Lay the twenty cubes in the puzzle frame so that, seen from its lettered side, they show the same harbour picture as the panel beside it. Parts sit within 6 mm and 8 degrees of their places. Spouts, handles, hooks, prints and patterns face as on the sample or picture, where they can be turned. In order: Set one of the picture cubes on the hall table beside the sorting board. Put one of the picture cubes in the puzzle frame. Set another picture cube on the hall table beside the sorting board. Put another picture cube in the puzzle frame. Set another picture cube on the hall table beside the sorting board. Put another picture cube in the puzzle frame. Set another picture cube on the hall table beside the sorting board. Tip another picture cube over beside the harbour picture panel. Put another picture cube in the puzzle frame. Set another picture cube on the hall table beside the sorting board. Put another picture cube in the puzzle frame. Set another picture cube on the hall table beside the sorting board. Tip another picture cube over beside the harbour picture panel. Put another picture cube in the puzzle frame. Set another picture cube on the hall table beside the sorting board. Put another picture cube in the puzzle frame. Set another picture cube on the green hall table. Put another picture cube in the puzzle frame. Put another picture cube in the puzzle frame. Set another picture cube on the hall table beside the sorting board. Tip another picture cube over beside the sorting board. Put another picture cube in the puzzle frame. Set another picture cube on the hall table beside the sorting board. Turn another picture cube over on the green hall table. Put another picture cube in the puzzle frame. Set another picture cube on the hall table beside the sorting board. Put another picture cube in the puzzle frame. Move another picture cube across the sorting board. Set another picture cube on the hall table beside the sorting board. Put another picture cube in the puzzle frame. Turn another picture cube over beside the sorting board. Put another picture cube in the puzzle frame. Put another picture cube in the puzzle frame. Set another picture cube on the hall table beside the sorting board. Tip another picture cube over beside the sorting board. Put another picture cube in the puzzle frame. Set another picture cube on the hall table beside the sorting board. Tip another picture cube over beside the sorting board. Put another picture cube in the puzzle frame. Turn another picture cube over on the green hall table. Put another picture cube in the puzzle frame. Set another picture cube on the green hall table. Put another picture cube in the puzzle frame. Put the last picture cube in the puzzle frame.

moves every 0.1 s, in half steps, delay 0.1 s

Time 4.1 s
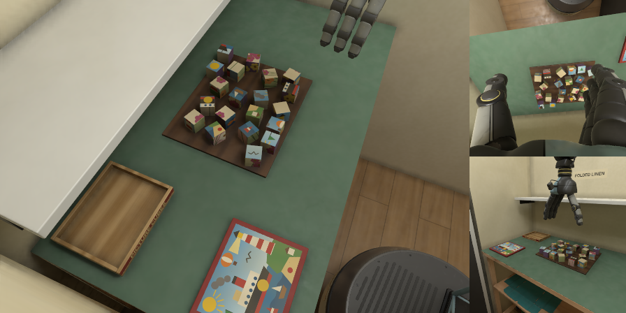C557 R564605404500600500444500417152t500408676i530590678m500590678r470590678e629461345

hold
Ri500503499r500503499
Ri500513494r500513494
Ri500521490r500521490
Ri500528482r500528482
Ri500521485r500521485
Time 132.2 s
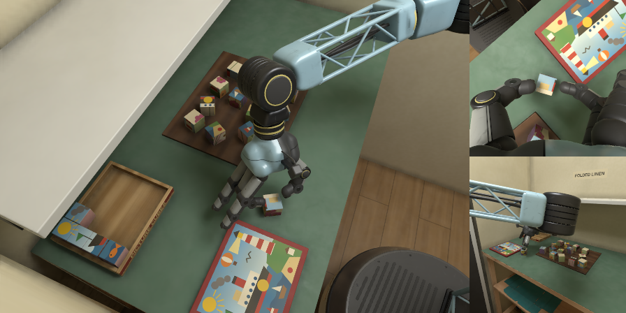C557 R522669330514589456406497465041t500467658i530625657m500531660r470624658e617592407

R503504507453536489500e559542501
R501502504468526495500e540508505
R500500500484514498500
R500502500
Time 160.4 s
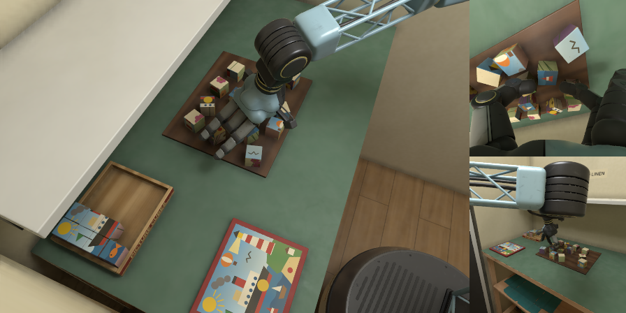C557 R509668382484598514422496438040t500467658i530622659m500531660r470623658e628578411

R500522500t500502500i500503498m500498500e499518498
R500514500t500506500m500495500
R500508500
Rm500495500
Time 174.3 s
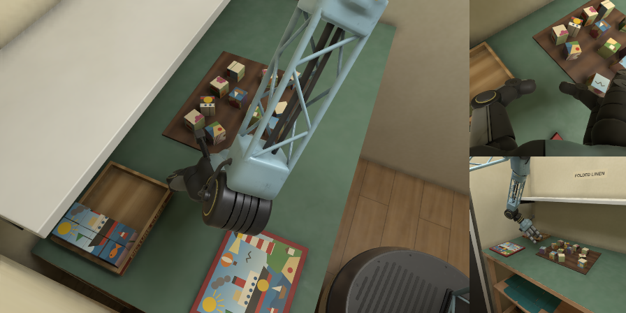C557 R482661347474571565592499538040t500467658i530623658m500531660r470625657e554521352

R600498589507556497500e523504534
R600498591507556497500e525504535
R600498591507556497500e528506539
R598500591507556497500e529510542
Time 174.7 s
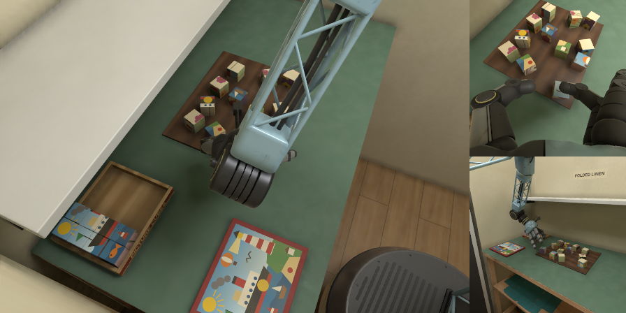C557 R503660364500569573600498501040t500467658i530623658m500531660r470625657e559521359

R593510585507554497500e528522546
R581524574505546497500e522530540
R551538547505530497500e506538528
R522542521
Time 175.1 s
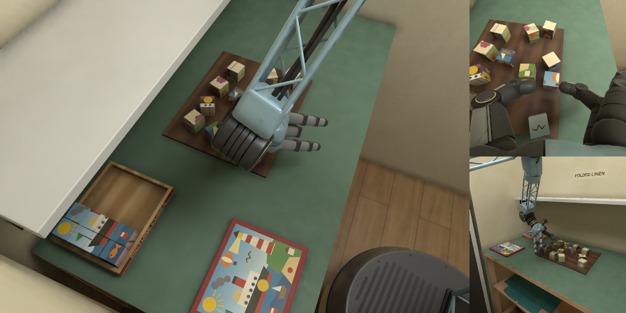C557 R524662383530565569592498462040t500467658i530623658m500531660r470625657e565524368

R503532503
R499514498500500500500
hold
R500498500
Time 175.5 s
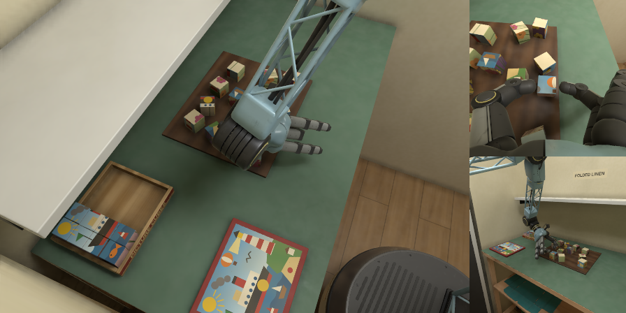C557 R527668386535564569590498457040t500467658i530623658m500531660r470625657e563529369

hold
hold
hold
R501510502
R503518505500502500500
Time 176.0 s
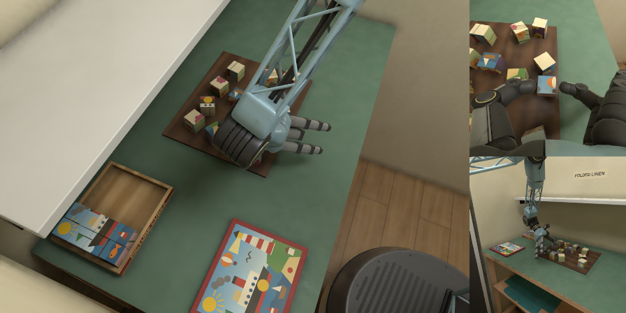C557 R527667386535564568590498457040t500467658i530623658m500531660r470625657e564529369

R503522503
R501520502t500502500m500499500
R500514500t500506500m500495500
R500508500
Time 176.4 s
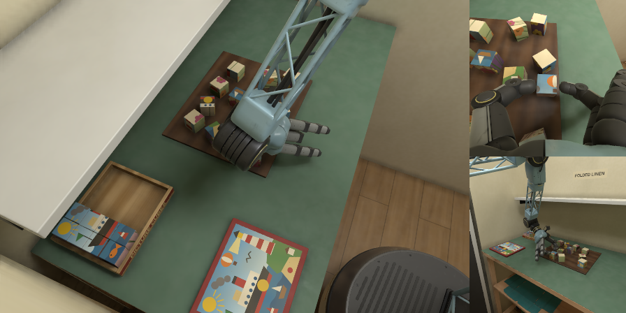C557 R527671386535564568590498456040t500467658i530623658m500531660r470625657e562532369

Rm500495500
Rt500499500i500501499m500499500
Rt500500499i500499501m500498499r500495504
R502500500i500497503r500493506
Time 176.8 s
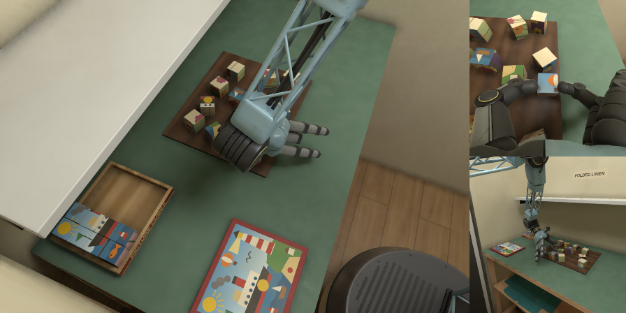C557 R527672386535564568590498456034t500470658i530623659m500528660r470625657e562533369

R502498500t500502499i500496503m500497499r500493506
R500496500i500496503r500493506
R500494500i500497503r500493505
R500492500i500495504e507496506
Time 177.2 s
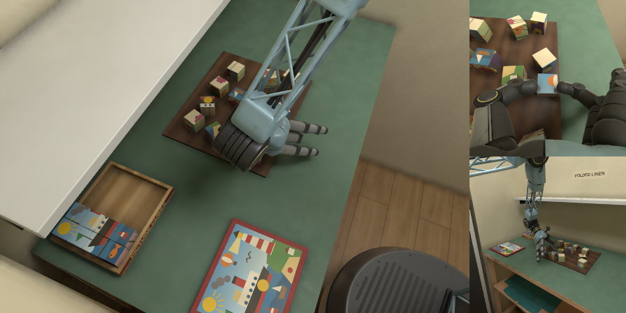C557 R527672386535564568590498456032t500471657i530618662m500526660r470617664e562532369

R500480500i500494504r500497502e511486505
R496464499500498500500i500497502r500498501e513472499
R476446486500490500500i500498501m500498500r500498501e506456485
R451438472500478500500i500498501e496454472
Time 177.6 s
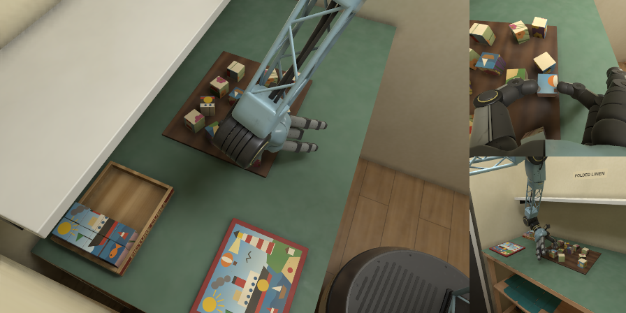C557 R527667386534564568590498457032t500471658i530613666m500526660r470612667e564530370

R418456454500464498500i500497502m500497499e478470460
R396482445502454499500t500502500e462494452
R381498437502448499500e454504448
R381500437502448500500e458504449
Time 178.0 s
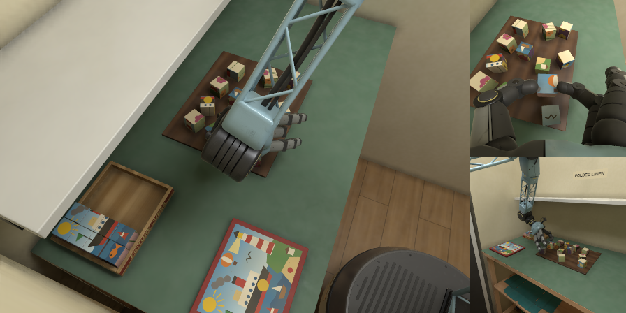C557 R509660377516564575598497481032t500471658i530611668m500526660r470610668e560524363

R381500437502446500500e465504455
R381500437502446500500t500502499e468508460
R381500437502446500500e473506465
R383500438500446500500e477502466
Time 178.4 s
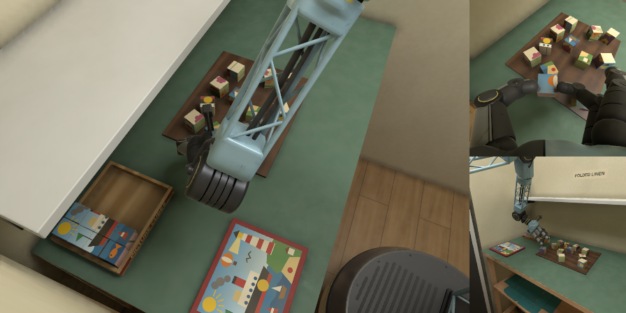C557 R485660365489563577598496517032t500471658i530610668m500526660r470610668e553525353

R383500440500446500500e480504471
R380500441501446502500e483506476
R380500441501446502500e484510480
R382500444501446502500e487512485
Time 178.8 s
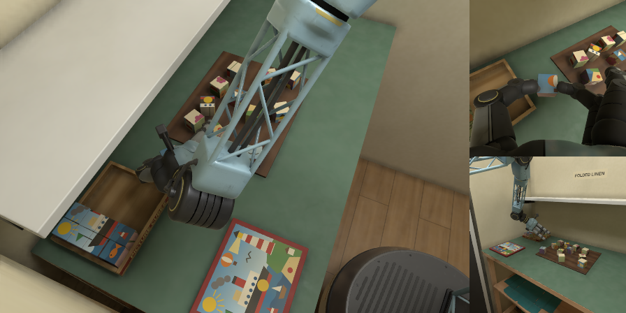C557 R460660352463563569586495551032t500471658i530610668m500526660r470610668e548526347

R382498442500444500500e488514489
R382498444500444500500e490516491
R385498447500448502500e489520493
R394500451501452502500e489524495
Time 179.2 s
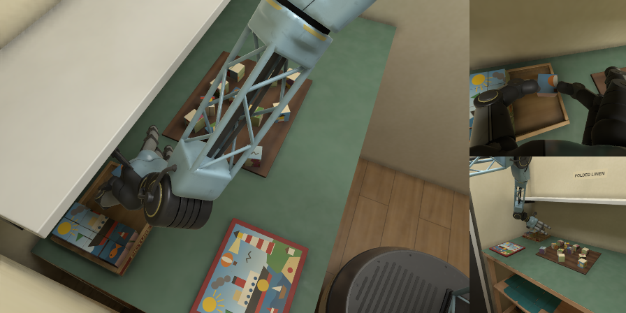C557 R436659340441562551562494578032t500471658i530610668m500526660r470610668e545529343

R417500460501460502500
R440498474500472502500
R470500489498484501500
hold
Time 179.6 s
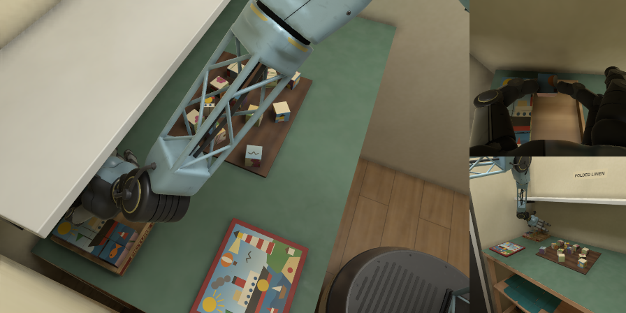C557 R420659332431562537542493591032t500471658i530610668m500526660r470610668e542533341

hold
R502500500
hold
hold
hold
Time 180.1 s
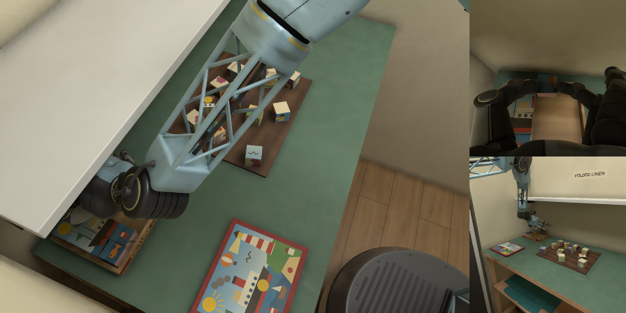C557 R420660332430562535540494591032t500471658i530610668m500526660r470610668e542534341

R500504500500502500500
R499510498500504500500
R499520498500504500500
R499526498
R498534500e494532499
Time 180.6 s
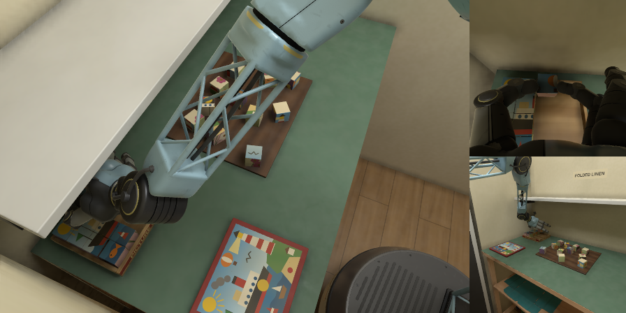C557 R420662332430562536542494590032t500471658i530610668m500526660r470610668e541535340

R496538499e493540503
R496536499e492536500
R494522499
R495514495
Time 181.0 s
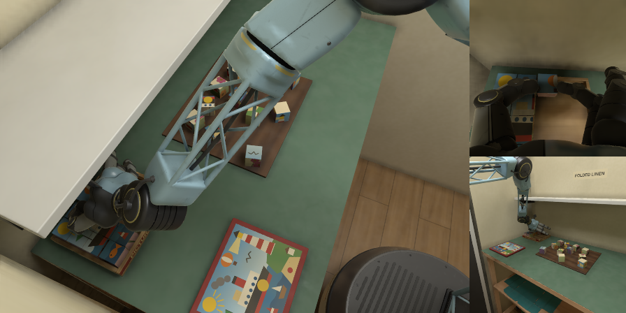C557 R419669332431562537542494590032t500471658i530610668m500526660r470610668e540542340

R495508497
R496502499
hold
hold
hold
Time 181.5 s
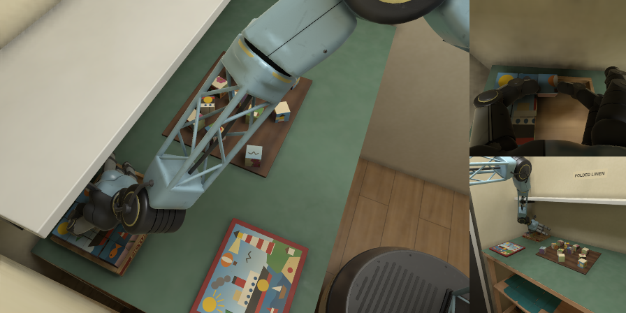C557 R418671331430562536542494590032t500472657i530610668m500527660r470610668e539544339

hold
Rt500501500m500498499
Rt500499500m500499500
Rm500501500
R500498500
R500484500t500498500m500502500
R503468505t500497500m500502500
